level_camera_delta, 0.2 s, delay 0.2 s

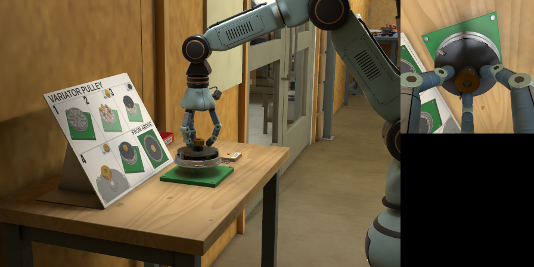R -7 385 1521, 0 100 0, 38 0 -92, 44, tips 0 -30 146, 26 15 147, -26 16 146. Base. Camera 486, 0 23 97, 100 0 0

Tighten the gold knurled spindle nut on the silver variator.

R500501500500423500492t500504501i495497500m503498501
